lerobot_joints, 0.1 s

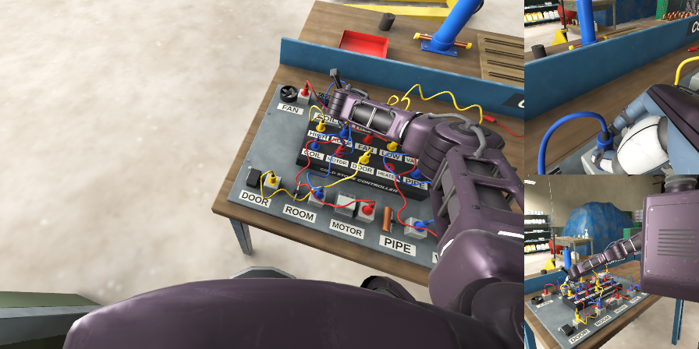R joints 64 33 -91 64 16 -61 156, 674 -262 65, 66 14 -74, 21 -98 0, 5, tips 15 27 104, 14 51 106, 6 38 53, -8 36 47, -18 35 43. Torso joints 730. Base. Head 0 62. Camera 115 -2 612, 47 0 -88, 0 -100 0
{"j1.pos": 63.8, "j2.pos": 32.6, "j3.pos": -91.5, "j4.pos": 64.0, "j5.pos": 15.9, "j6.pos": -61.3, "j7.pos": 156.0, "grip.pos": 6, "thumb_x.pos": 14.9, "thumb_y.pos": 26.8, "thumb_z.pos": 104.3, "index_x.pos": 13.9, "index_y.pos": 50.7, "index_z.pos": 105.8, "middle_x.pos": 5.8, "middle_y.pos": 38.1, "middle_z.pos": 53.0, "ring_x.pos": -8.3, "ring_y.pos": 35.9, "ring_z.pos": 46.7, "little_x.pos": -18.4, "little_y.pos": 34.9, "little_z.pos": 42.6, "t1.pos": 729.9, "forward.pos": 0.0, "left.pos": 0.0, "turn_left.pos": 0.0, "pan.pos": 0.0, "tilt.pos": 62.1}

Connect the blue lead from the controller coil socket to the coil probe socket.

{"j1.pos": 64.0, "j2.pos": 32.9, "j3.pos": -91.3, "j4.pos": 64.6, "j5.pos": 16.1, "j6.pos": -61.7, "j7.pos": 155.7, "grip.pos": 13, "thumb_x.pos": 14.8, "thumb_y.pos": 21.8, "thumb_z.pos": 104.3, "index_x.pos": 11.9, "index_y.pos": 54.7, "index_z.pos": 105.8, "middle_x.pos": 5.7, "middle_y.pos": 38.2, "middle_z.pos": 53.0, "ring_x.pos": -8.3, "ring_y.pos": 36.1, "ring_z.pos": 46.5, "little_x.pos": -18.1, "little_y.pos": 35.0, "little_z.pos": 42.6, "t1.pos": 730.0, "forward.pos": 0.0, "left.pos": -0.2, "turn_left.pos": 0.0, "pan.pos": 0.1, "tilt.pos": 62.0}
